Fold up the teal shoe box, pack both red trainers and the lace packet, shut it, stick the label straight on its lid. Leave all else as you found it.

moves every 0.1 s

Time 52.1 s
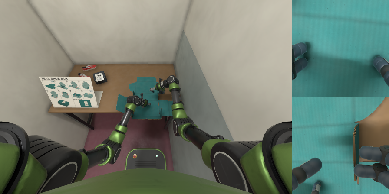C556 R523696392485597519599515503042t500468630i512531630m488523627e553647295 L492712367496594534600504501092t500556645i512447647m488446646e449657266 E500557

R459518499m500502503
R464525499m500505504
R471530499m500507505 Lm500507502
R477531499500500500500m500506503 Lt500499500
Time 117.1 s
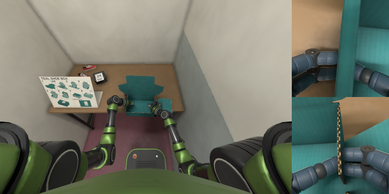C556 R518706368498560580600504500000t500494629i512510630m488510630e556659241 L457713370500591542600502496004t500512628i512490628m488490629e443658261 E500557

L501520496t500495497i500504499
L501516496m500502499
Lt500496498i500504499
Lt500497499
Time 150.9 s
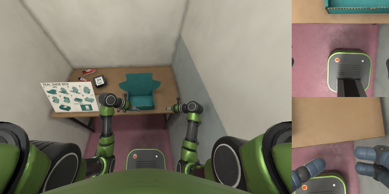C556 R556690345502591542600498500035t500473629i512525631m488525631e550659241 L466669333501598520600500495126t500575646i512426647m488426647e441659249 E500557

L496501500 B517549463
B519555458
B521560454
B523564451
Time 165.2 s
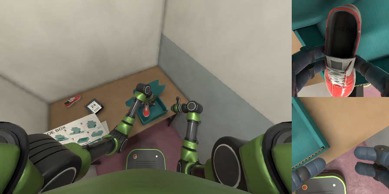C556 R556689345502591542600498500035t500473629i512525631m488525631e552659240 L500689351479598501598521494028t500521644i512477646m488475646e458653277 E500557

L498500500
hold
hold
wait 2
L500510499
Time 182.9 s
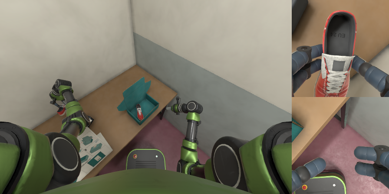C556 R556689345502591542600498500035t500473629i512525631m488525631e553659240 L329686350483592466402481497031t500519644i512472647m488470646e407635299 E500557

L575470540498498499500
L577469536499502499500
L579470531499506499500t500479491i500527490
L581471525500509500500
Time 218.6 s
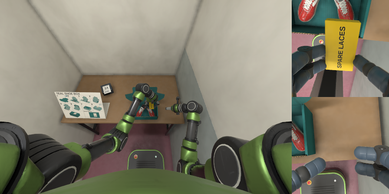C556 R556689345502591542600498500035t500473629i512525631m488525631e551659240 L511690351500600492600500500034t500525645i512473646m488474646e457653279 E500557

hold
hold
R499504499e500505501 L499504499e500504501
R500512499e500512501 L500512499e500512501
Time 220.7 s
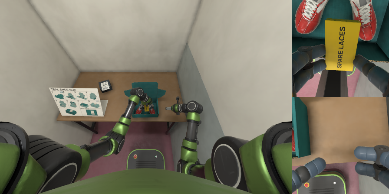C556 R556689345502591542600498500035t500473629i512525631m488525631e552659240 L500704352500600491600500500034t500525645i512473646m488474646e454654276 E500557

hold
hold
hold
hold
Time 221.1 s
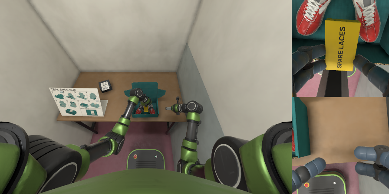C556 R556689345502591542600498500035t500473629i512525631m488525631e552659240 L499706352500600492600500500034t500525645i512473646m488474646e453655275 E500557

L499510500
L498522500t500490497
L498533500
L499538500
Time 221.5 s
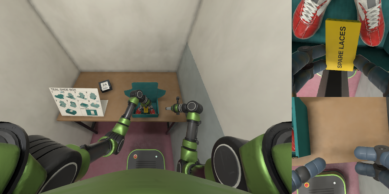C556 R556689345502591542600498500035t500473629i512525631m488525631e552659240 L499712352500600491600500500034t500526645i512474646m488475646e453655275 E500557

L499540499
L500540499
L499539499
L500536499
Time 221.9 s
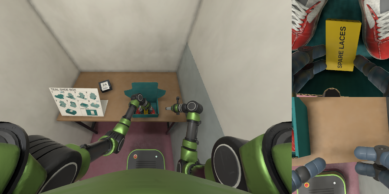C556 R556689345502591542600498500035t500473629i512525631m488525631e552659240 L499725352500600491600500500034t500526645i512474646m488475646e453654276 E500557

L499531499
L500524498
L500515499
L500508499
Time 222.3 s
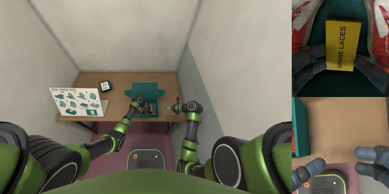C556 R556689345502591542600498500035t500473629i512525631m488525631e552659240 L499732352500600491600500500034t500526645i512474646m488475646e454654278 E500557

hold
hold
hold
Lt500492498i500506498m500509497
Lt500497499i500502499m500503499
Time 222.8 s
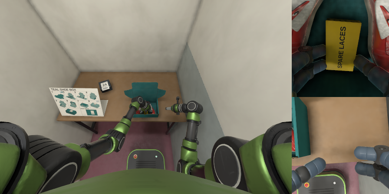C556 R556689345502591542600498500035t500473629i512525631m488525631e552659240 L499733352500600492600500500035t500526645i512474646m488475646e454653278 E500557

Lt500501500i500499500m500499500
Lt500502500i500498500m500498500
Lt500503500i500496500m500497500
Lt500504500i500495500m500496500
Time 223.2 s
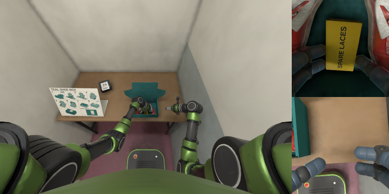C556 R556689345502591542600498500035t500473629i512525631m488525631e552659240 L499733352500600492600500500040t500529645i512472646m488472646e454653278 E500557

hold
Li500496501
Li500496501
hold
L499497499
L499486499
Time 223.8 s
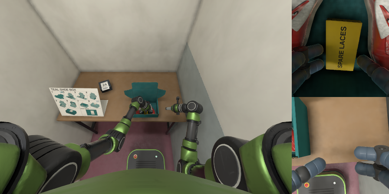C556 R556689345502591542600498500035t500473629i512525631m488525631e552659240 L499732352500600492600500500046t500532645i512467646m488469646e454653278 E500557

L499472499
L500454500i500501500m500499500
L500440499t500501500
L500431499
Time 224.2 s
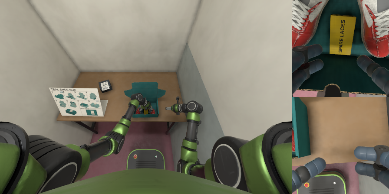C556 R556689345502591542600498500035t500473629i512525631m488525631e552659240 L499719352500600492600500500047t500532645i512467647m488469646e453654276 E500557

L499431498
L499448499
hold
hold
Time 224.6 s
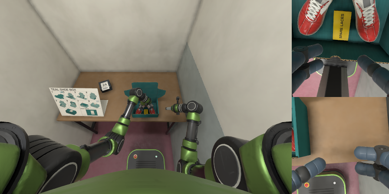C556 R556689345502591542600498500035t500473629i512525631m488525631e552659240 L499704352500600492600500500047t500533645i512468647m488469646e453655275 E500557

hold
L500498499
hold
Ri500501500
Rt500494506i500506505m500506505
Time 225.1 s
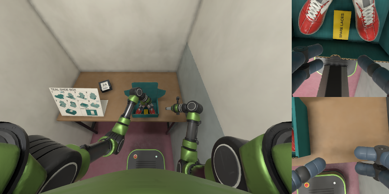C556 R556689345502591542600498500035t500473629i512525631m488526631e552659240 L499703352500600492600500500047t500533645i512468647m488469646e453655275 E500557

Rt500479515i500521514m500520514
Rt500462517i500537516m500537516
Rt500462511i500541510m500541510
Rt500475503
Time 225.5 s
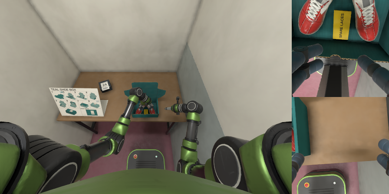C556 R556689345502591542600498500115t500434647i512566648m488566648e552659240 L499703352500600492600500500047t500533645i512468647m488469646e453654275 E500557

Rt500486498i500514499m500514499
hold
hold
R490491517502493499500t500504500i500496500m500496500 L485485509506506501500t500496500i500504500m500503500
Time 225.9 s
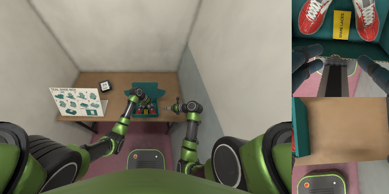C556 R556689345502591542600498500126t500425645i512574647m488574647e552659240 L499703352500600492600500500047t500533645i512468647m488469646e453654275 E500557

R481483536504486499500t500512500i500488500m500488500 L471470519513511501500t500498500i500502500m500501500
R473477553505483498500t500512500i500488500 L459455526519513501500t500493499i500505499m500504500
R469477559506483498500t500511499i500489499m500490499 L455448528521512501500t500499500i500501500m500500501
R468477560506485499500t500511499i500489499m500490499 L456444527521508502500t500495499i500505499m500504500
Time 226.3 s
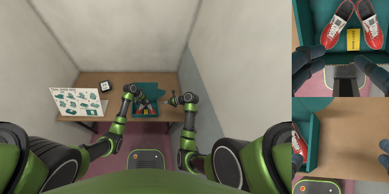C556 R548683361496588546598495517103t500440646i512559647m488560647e555659254 L488690360499599510599502488040t500528645i512471646m488471646e450655275 E500557

R468477559507484499500t500511500i500489500m500489500 L457442527521505502500t500501501i500501501m500501501
R470475557507482500500t500512500i500487500m500488500 L458443529521505501500m500501500
R471473554506478500500t500513500i500487500m500488500 L458447532522507500500
R474471550504473500500t500512500i500488500m500488500 L457458538522515499500
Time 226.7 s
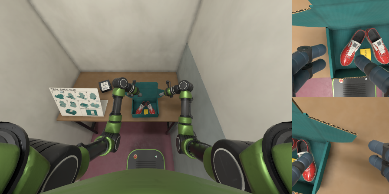C556 R539676379487585550593493536074t500454645i512545646m488546647e556656273 L475673370500594533598506482039t500529646i512472647m488472647e448655276 E500557

R477472544503471500500t500512500i500488500m500488500 L457471542521523497500
R484478531502477500500t500512500i500488500m500488500 L458488545518532496500
Rt500511500i500488500m500488500 L462500544515536494500
R496494505501494500500t500502500i500498500m500498500 L473504532511529495500
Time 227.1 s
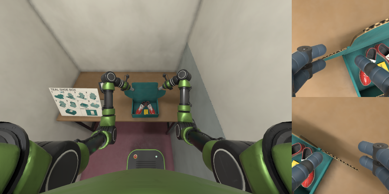C557 R534670388476584548582492556047t500468646i512531646m488533647e557649289 L463669384518586547588507453039t500529646i512472647m488472647e442652284 E500557

Rt500508498i500494499m500494499 L485502517506518497500
R500498498t500501500i500499500m500499500 L494500505503508499500
Rt500507499i500495499m500494499
Rt500500501i500498501m500498501
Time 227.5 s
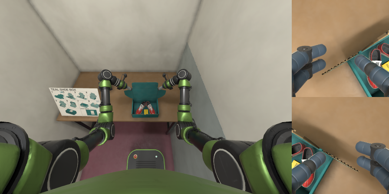C556 R534669388475584548582492557040t500472645i512528646m488529646e557649290 L460669387525584548583508444039t500529646i512472647m488472647e440649289 E500557

Rt500504500i500497500m500497500
Rt500498501i500500501
Rm500499500
Ri500501500
R499499499t500499500
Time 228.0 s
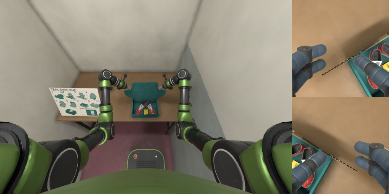C557 R534669388475584548582492557039t500471646i512528647m488528647e557649289 L460670387525584548583508444039t500529646i512472647m488472647e440649289 E500557

hold
hold
hold
R501506499498498499500 L501506499498502501500
R502514498496496498500 L501514498496504501500
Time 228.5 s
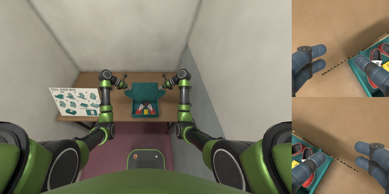C556 R534670388475585547581492557040t500471646i512528646m488528647e557649290 L460670387525585547582508443039t500529646i512472647m488472647e440649289 E500557

R502525498494494498500 L502525498495506502500
R502533498493494497500 L502532498494506503500
R501539497491494498500 L502538498492505503500
R500539497489497499500 L501539497490503501500
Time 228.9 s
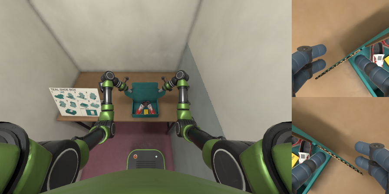C557 R534681388474589538577495563040t500471646i512528646m488528647e557648292 L461680387525588539578505438039t500529646i512472647m488472647e440648291 E500557

R500528494487508504500 L500529495487492496500
R499515492486521509500 L500515492486480491500
R500503489487533512500 L500503490486468487500
R499498487489539514500 L501498487488461485500
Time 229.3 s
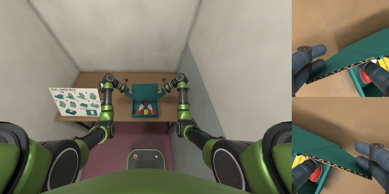C557 R534686385474592531589510545040t500471646i512528646m488528647e557648291 L461686385526591531589490456039t500529646i512472647m488472647e439648290 E500557

R498496486490542515500 L502496486490458485500
R497496486492543516500 L503496485491457484500
R496496486492543517500 L504496486492457484500
R495497486493543517500 L506497486493457483500
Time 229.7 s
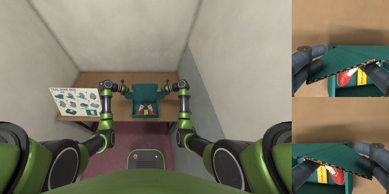C556 R533685382474590534596527500042t500470646i512528646m488531647e557653280 L462685381525591534596473501041t500529646i512472647m488470647e440654279 E500557

R490498484494541517500m500496499 L510498484495459483500m500503500
R485499482496537515500 L516499482497463484500m500504500
R479500480500524510500t500501500m500495499 L522500481500477490500
R474500481503509504500m500494499 L527501482503491496500m500506499
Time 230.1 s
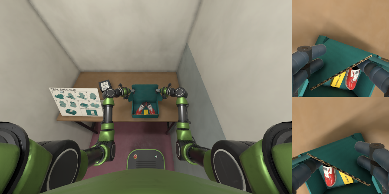C556 R529685377474588539585540466042t500471646i512528646m488531647e555657266 L466685377526588540585460535041t500529646i512472647m488469647e442658265 E500557

R473501485505497499500 L528501485505502501500
R474501489505492496500m500493499 L526501489505507503500m500507499
R481501494504493497500 L519501493504507503500m500506499
R489500496m500494499 Lm500506499
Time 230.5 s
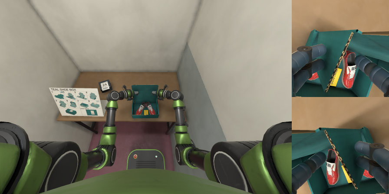C556 R522685374475587542588539473040t500471646i512528646m488528647e554658261 L474686374525587542588461528039t500529646i512472647m488472647e444658260 E500557

hold
Rm500495499 Lm500505499
hold
hold
R500500498501499499500t500504500i500496500m500497499 L499499499501501501500t500495500i500505500m500503499
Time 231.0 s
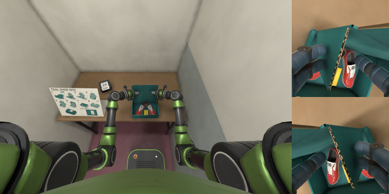C556 R521685374474587542588539474040t500471646i512528646m488528647e554658260 L474686373526587543588461527039t500529646i512472647m488473647e444658259 E500557

R501500498502497498500t500505500i500495500m500499500 L498499499501503502500i500506500m500501500
R502500498502496496500t500505500m500499500 L498500498502504504500t500495500i500506500
R502500498502495496500t500505500i500495500m500500501 L498500498502505504500t500494500i500506500
R503500498502495496500t500505500i500495500m500499500 L498500498503505504500t500495500i500501500m500501500
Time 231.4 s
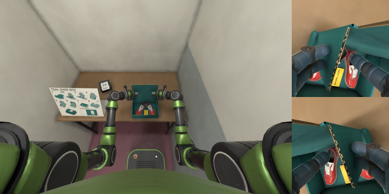C556 R521686374475587543590537478032t500477646i512523646m488528647e554658261 L474686373524587543590463523031t500523646i512477647m488472647e444658260 E500557

R503500498502495496500t500505500i500495500m500499500 L498500498503505504500t500494500i500500499
R503500498503495496500t500505500i500501500 L498500498503505504500t500494500i500500499
R502500498503495496500t500505500i500501500 L498500498502505504500t500494500
R502500498503494496500t500505500 L498500498502506504500t500494500
